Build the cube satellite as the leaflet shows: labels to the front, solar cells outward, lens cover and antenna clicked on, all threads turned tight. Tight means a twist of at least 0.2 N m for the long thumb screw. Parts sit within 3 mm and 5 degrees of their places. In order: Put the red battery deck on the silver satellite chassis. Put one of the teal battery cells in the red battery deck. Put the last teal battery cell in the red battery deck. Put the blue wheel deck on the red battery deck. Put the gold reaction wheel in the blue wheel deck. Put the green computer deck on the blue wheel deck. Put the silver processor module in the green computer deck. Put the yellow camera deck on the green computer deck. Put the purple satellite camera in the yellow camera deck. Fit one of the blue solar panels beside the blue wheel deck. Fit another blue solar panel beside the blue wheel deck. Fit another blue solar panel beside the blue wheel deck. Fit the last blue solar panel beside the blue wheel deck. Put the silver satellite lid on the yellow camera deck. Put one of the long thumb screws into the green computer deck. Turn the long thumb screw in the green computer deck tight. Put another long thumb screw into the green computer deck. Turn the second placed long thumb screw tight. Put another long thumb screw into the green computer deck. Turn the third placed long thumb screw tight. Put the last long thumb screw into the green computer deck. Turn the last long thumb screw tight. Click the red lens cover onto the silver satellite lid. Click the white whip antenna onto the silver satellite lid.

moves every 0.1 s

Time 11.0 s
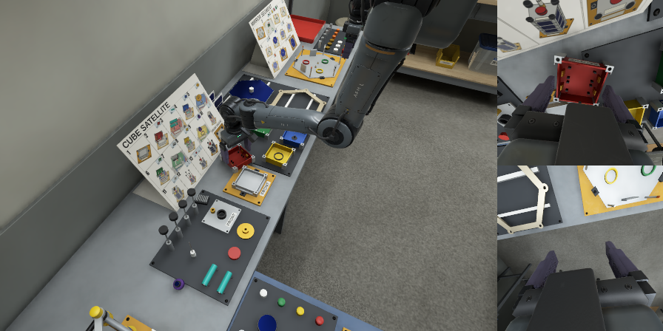C550 R612664555500600500543500590094e649532577 L490708438504600498579498562094e561627391

L500517500
L500510500
hold
hold
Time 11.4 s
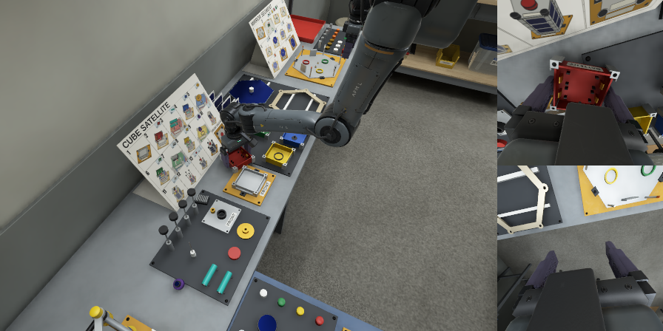C550 R612664555500600500543500590094e649532577 L490713438504600498579498562094e559626392

L500500500500499500460
L500500500500499500460
L500500500500500500460
hold
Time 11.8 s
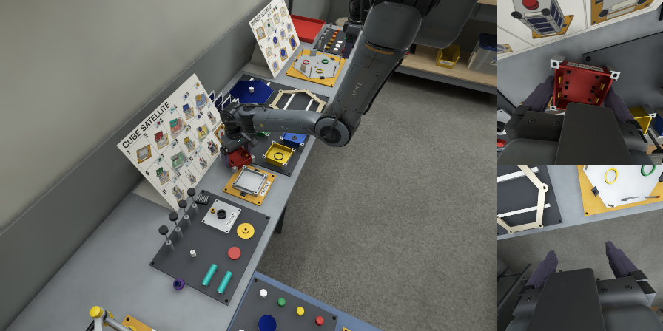C550 R612664555500600500543500590094e649532577 L490713438504600498578498562094e559626392

hold
L500500500500500500460
L500500500500500500490
L500500500500500500490
L500500500500500500490
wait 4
L500485500
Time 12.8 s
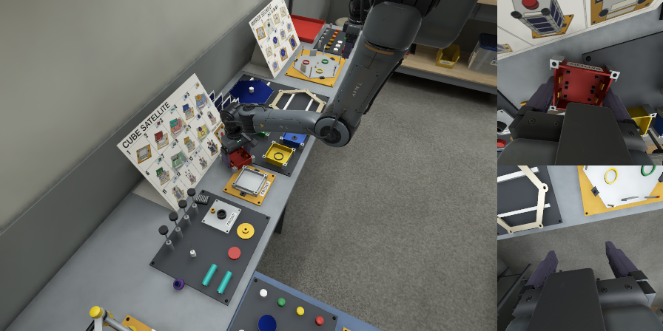C550 R612664555500600500543500590094e649532577 L490713438504600498578498562087e559626392

L501471499500503500500
L502468495500516500500
L505473490501530500500
L506483486501538500500
